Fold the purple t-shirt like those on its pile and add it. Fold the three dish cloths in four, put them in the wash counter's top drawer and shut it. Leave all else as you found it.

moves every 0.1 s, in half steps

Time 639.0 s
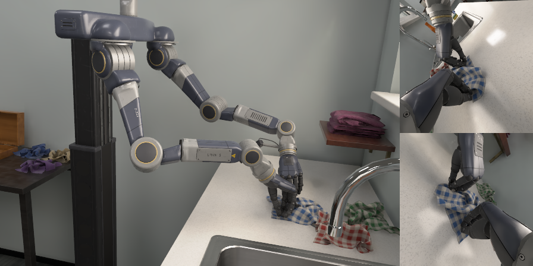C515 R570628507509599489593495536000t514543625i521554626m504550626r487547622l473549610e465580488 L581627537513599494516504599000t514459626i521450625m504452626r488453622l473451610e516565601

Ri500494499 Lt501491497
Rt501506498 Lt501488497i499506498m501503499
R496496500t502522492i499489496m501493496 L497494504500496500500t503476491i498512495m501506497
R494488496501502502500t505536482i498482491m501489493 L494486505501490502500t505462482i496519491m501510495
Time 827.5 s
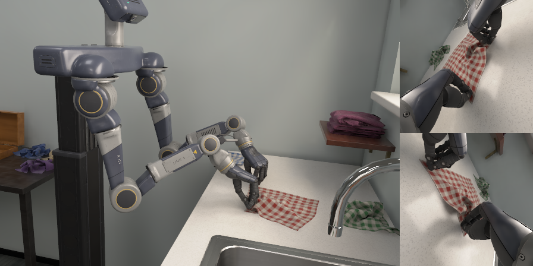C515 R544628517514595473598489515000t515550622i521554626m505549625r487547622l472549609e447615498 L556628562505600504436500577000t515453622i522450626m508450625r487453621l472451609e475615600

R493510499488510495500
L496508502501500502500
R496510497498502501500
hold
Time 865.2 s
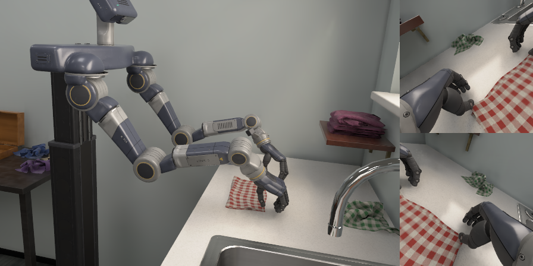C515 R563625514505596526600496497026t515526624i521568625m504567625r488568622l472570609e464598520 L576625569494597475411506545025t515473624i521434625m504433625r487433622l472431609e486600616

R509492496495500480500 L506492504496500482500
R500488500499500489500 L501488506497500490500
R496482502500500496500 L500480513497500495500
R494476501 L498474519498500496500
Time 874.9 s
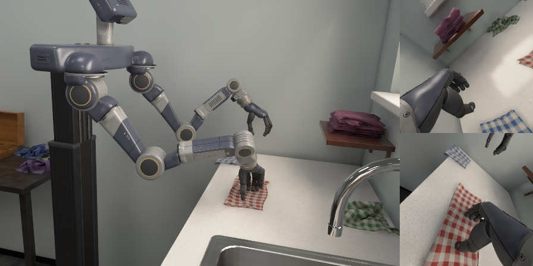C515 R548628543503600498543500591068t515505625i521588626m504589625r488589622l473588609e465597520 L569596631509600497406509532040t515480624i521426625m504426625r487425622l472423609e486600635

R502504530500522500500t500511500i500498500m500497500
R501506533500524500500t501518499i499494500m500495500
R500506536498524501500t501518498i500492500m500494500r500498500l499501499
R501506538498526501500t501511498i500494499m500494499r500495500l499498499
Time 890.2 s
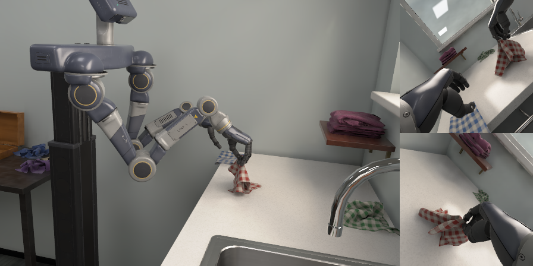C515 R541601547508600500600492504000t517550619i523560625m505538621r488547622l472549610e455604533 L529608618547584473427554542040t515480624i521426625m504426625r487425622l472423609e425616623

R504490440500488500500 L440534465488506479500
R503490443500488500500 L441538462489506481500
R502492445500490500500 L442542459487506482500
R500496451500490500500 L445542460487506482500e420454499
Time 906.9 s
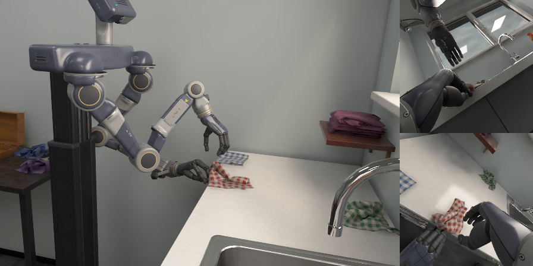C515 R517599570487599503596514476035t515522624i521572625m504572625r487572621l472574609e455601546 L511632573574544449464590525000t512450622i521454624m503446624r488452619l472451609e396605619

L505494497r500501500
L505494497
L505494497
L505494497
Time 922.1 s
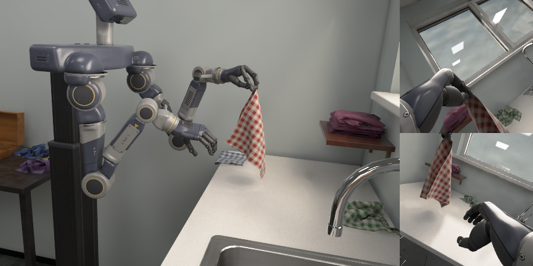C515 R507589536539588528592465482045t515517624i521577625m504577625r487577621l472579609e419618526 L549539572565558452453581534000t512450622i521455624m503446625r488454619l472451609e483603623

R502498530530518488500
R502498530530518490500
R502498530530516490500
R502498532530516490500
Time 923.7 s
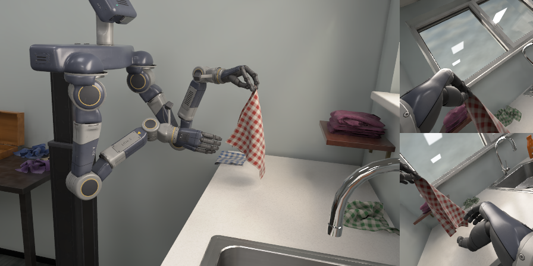C515 R517588570583525550554490416045t515517624i521577625m504577625r487577621l472579609e410618522 L549539572565558452453581534000t512450622i521455624m503446625r488454619l472451609e483603623

R517502534522512491500
R511502526517508494500
R506502517512506497500
R503500510508504498500
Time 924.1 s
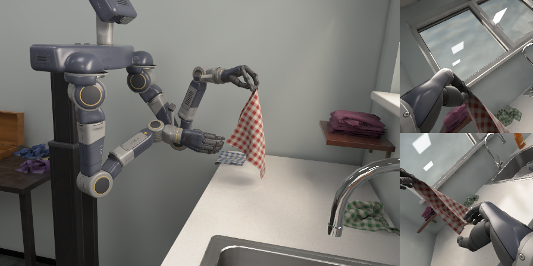C515 R520589576587515546547499412045t515517624i521577625m504577625r487577621l472579609e417618525 L549539572565558452453581534000t512450622i521455624m503446625r488454619l472451609e483603623

R500500504
hold
hold
hold
R501498493
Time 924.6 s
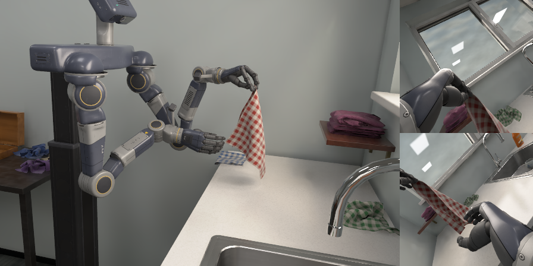C515 R521589577588514546547500411045t515517624i521577625m504577625r487577621l472579609e418618525 L549539572565558452453581534000t512450622i521455624m503446625r488454619l472451609e483603623

R505500487
R511500481
R515500481
R522500485
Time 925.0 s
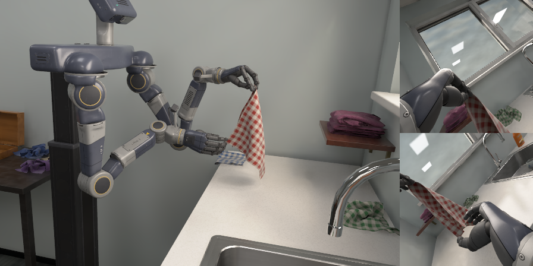C515 R523589573588514546547500412045t515517624i521577625m504577625r487577621l472579609e417618525 L549539572565558452453581534000t512450622i521455624m503446625r488454619l472451609e483603623

R524500490
R526498494
R526498494
R522500496
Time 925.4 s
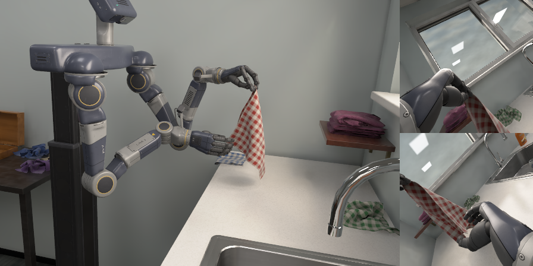C515 R529589572588514546547500412045t515517624i521577625m504577625r487577621l472579609e420618526 L549539572565558452453581534000t512450622i521455624m503446625r488454619l472451609e483603623

R514498497
R506498499
hold
hold
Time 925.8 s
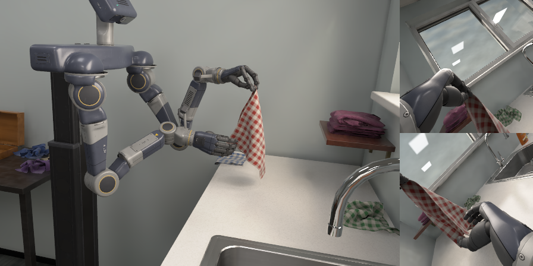C515 R532589572588514546547500412045t515517624i521577625m504577625r487577621l472579609e422617527 L549539572565558452453581534000t512450622i521455624m503446625r488454619l472451609e483603623

R497498499
Rt500505500i500496500m500496500r500496500l500495500
Rt500506500m500495500r500495500
Rt500506500i500496500m500495500l500495500
Rt500505500i500496500m500495500r500495500l500495500
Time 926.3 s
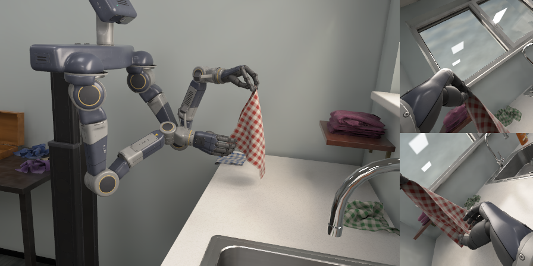C515 R532589572588514546547500411034t515523624i521572625m504571625r487573621l472573609e422617527 L549539572565558452453581534000t512450622i521455624m503446625r488454619l472451609e483603623

Rt500504500i500496500m500495500r500495500l500495500
Rt500504500i500496500m500495500l500495500
Rt500504500i500496500m500495500r500496500l500495500
Rt500505500i500496500m500495500r500496500l500495500
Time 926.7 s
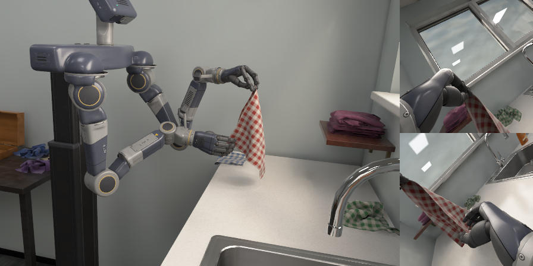C515 R532589572588514546547500412023t515528625i521567625m504565625r487567621l472567609e422617527 L549539572565558452453581534000t512450622i521455624m503446625r488454619l472451609e483603623

Rt500505500i500496500m500495500r500496500l501495500
Rt500505500i500496500m500495500r500496500l501495500
Rt500505500i500496500m500495500r500496500l500495500
Rt500505500i500496500m500495500r500496500l500495500
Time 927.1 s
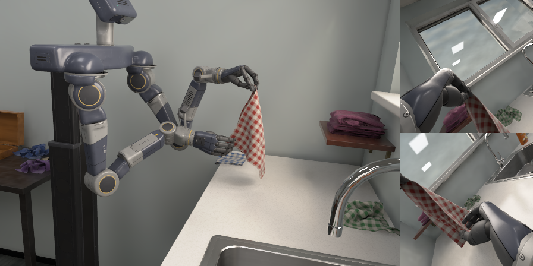C515 R532589572588514546547500412011t515534625i521562625m504559625r487562621l472560609e422617527 L549539572565558452453581534000t512450622i521455624m503446625r488454619l472451609e483603623

Rt500505500i500496500m500495500r500495500l500495500
Rt500505500i500495500m500495500r500495500l500495500
Rt500505500i500495500m500494500r500495500l500495500
Rt500505500i500495500m500494500r500495500l500495500
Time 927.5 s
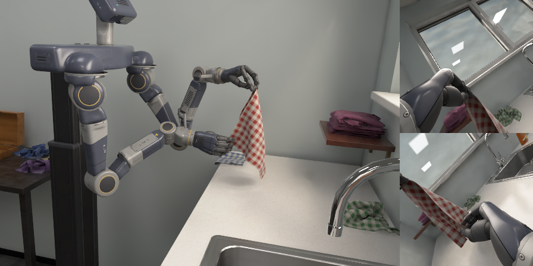C515 R532589572588514546547500412000t515540625i521556625m504552626r487556621l472554609e422617527 L549539572565558452453581534000t512450622i521455624m503446625r488454619l472451609e483603623

Rt499506500i500495500m500494500r500495500l500495500
Rt500507499i500494499m500495499r500495500l500496500
Rt500506499i500493499r500495500
Rt500503498i500493498r500495500
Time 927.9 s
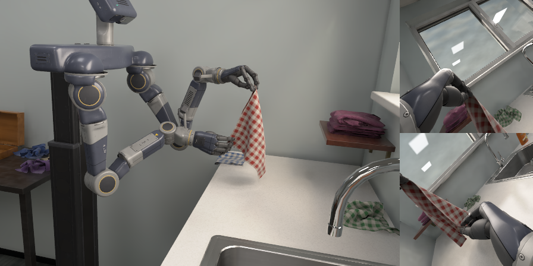C515 R532589572588514546547500412000t516539626i522554626m503550627r487549622l472549609e422617527 L549539572565558452453581534000t512450622i521455624m503446625r488454619l472451609e483603623

Ri500492498
Rt501519493i499490496m501493497
Rt503535485i498484493m501490495
Rt505546475i497478488m502488492
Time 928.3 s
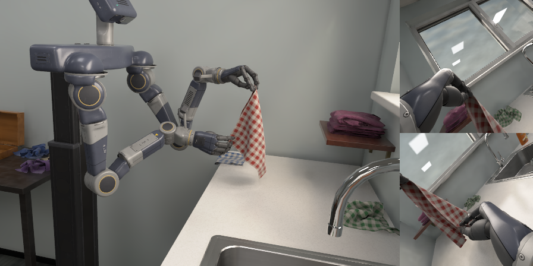C515 R532589572588514546547500412000t516544624i527552626m503545625r487547622l472549609e422617527 L549539572565558452453581534000t512450622i521455624m503446625r488454619l472451609e483603623

Ri494477488m502489493
Rt504536478i492478489
R498498501i495475488
hold
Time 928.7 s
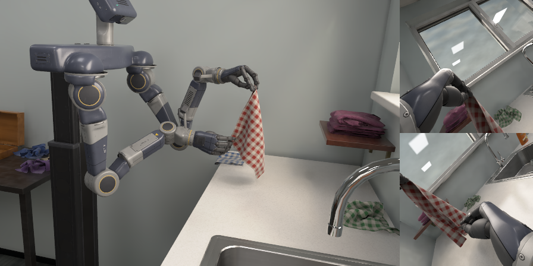C515 R532589572588514546547500412000t517550623i523557627m505546624r487547622l472549609e422617527 L549539572565558452453581534000t512450622i521455624m503446625r488454619l472451609e483603623

hold
hold
hold
R498498501
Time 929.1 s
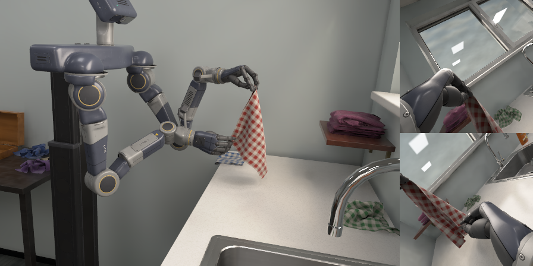C515 R532589572588514546547500412000t517550623i523557627m505546624r487547622l472549609e422617527 L549539572565558452453581534000t512450622i521455624m503446625r488454619l472451609e483603623

hold
hold
hold
hold
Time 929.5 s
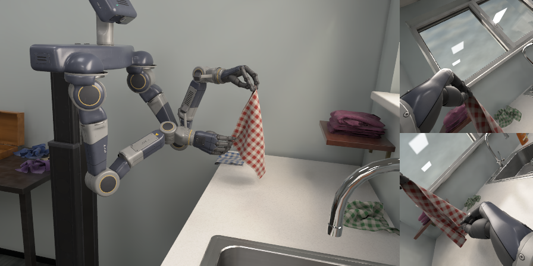C515 R532589572588514546547500412000t517550623i523557627m505546624r487547622l472549609e422617527 L549539572565558452453581534000t512450622i521455624m503446625r488454619l472451609e483603623

R498498501
hold
hold
hold
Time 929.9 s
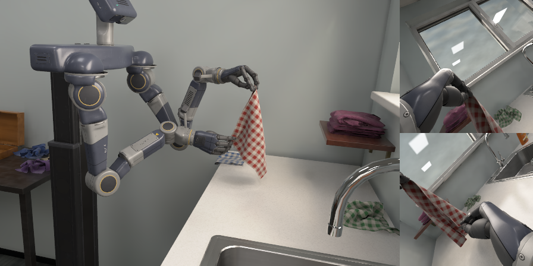C515 R532589572588514546547500412000t517550623i523557627m505546624r487547622l472549609e423617527 L549539572565558452453581534000t512450622i521455624m503446625r488454619l472451609e483603623

hold
hold
hold
R498498501
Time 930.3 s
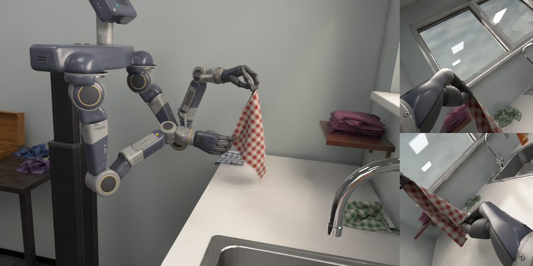C515 R532589572588514546547500412000t517550623i523557627m505546624r487547622l472549609e423617527 L549539572565558452453581534000t512450622i521455624m503446625r488454619l472451609e483603623

hold
hold
hold
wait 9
R499498494497500499500 L499498498
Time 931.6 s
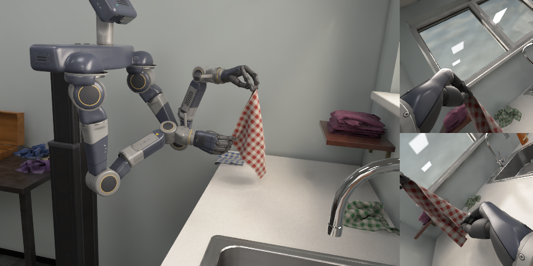C515 R532589572588514546547500412000t517550623i523557627m505546624r487547622l472549609e423617528 L549539572565558452453581534000t512450622i521455624m503446625r488454619l472451609e483603623

R501498488495500498500 L502498499
R503496479491498500500 L505498497
R505492469487496500500 L510500497
R507490461482496500500 L514500497502498499500
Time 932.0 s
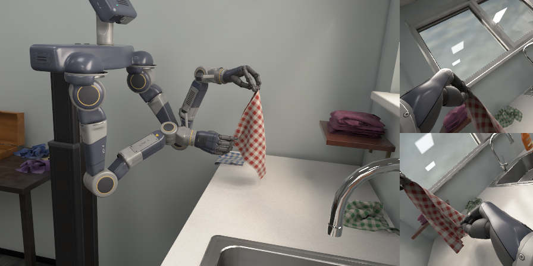C515 R534588567587518547548492413000t517550623i523557627m505546624r487547622l472549609e421617526 L551539572565558452453581534000t512450622i521455624m503446625r488454619l472451609e483603623

R509488451478496500500 L516500497
R513486445473494500500 L520502495
R516484441470494499500 L524504495501500502500
R517484443470494499500 L524504495
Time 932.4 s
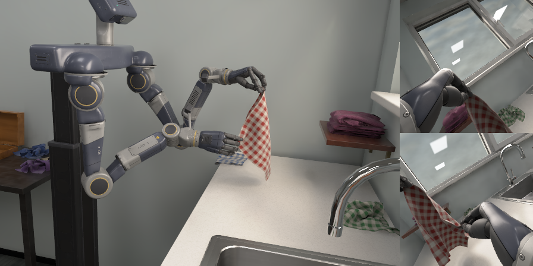C515 R537585555585527545552475418000t517551622i523557627m505546624r487547622l472549609e418618525 L557540571565559453452581535000t512450622i521455624m503446625r488454619l472451609e485602622

R517482447469492500500 L522504496501498502500
R516482452469492500500 L521504497
R517480454469494500500 L521504497
R519480457469494500500 L519506497502498499500
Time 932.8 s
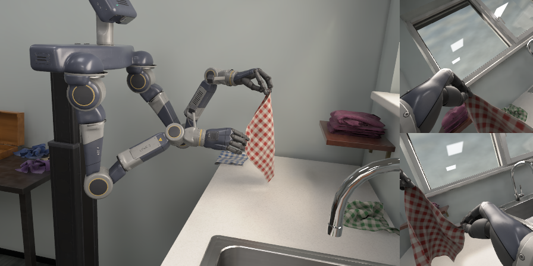C515 R542582544582538543556458429000t517551622i523558627m505545624r487547622l472549609e420618524 L562542570565560454451580535000t512450622i521455624m503446625r488454619l472451609e486601622

R521480461469494500500 L517506498503498501500
R520478463469494500500 L516508497
R518478464469494500500 L517508498
R517478467469492500500 L517508498
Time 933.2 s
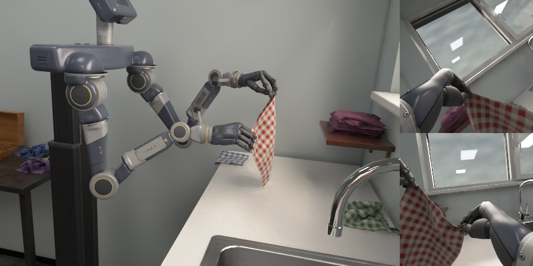C515 R546578536580547537559443443000t517551622i523558628m505545624r487547622l472549609e426617523 L566544570565561455451579535000t512450622i521455624m503446625r488454619l472451609e487600622

R520478468469492500500t504531480 L514508497501498502500
R522476467469494500500 L514510497
R523476469469494500500e540488482 L516512497
R523474469469492500500e541486480 L518514496501500502500
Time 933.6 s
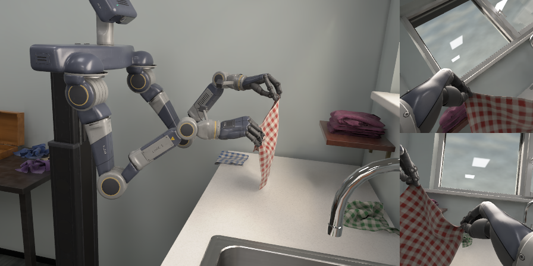C515 R552573529579554529562431461000t517551622i523558628m505545624r487547622l472549609e434615519 L570547569565562456449579535000t512450622i521455624m503446625r488454619l472451609e487600622

R523474471469492500500 L518514496
R526474472469494500500 L520516495
R531474472469494500500 L520520495501498502500
R535474472469494500500 L522526494
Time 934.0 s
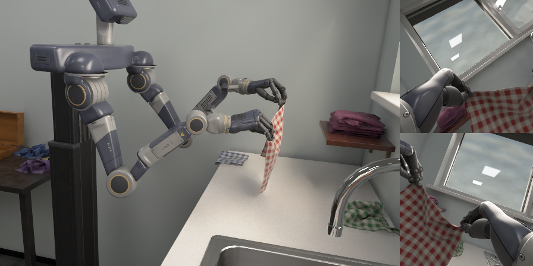C515 R559568522577560520563425482000t517551622i523558628m505545624r487547622l472549609e443610513 L575551568564563456448578535000t512450622i521455624m503446625r488454619l472451609e487600622

R536472473469494500500 L525530492
R535474476471494501500 L524532495502500499500
R533476477475494499500 L521532497
R527480482481496498500 L516528497500500500500
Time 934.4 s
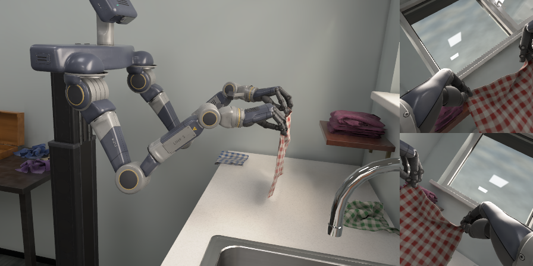C515 R567563516577563510564423500000t517551622i523558628m505545624r487547622l472549609e452604505 L581558567564563457448577536000t512450622i521455624m503446625r488454619l472451609e486601622

R519484489487496500500 L513522496
R513488494489498501500 L507512496
R506492495493500499500 L504506498501500502500
R502496499 L500502500
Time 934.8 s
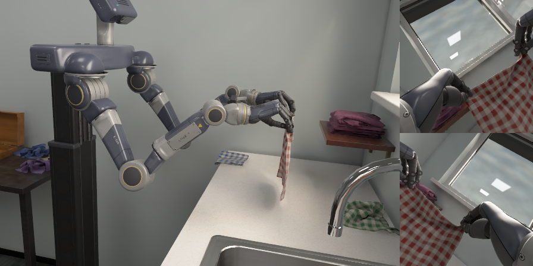C515 R570561514577564507564423506000t517551622i523558628m505545624r487547622l472549609e456600502 L583561566564564457447577536000t512449622i521455624m503446625r488454619l472451609e486601622

hold
R496498502500498500500
hold
hold
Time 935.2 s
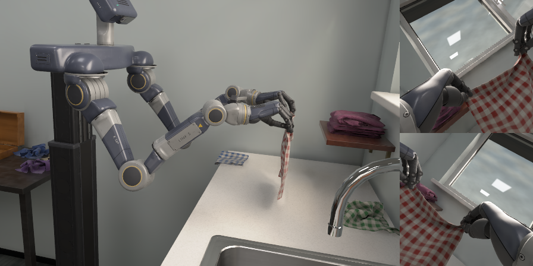C515 R570561515577564508564423507000t517551622i523558628m505545624r487547622l472549609e456600501 L583561566564564457447577536000t512449622i521455624m503446625r488454619l472451609e486601622

hold
hold
R498498501
hold
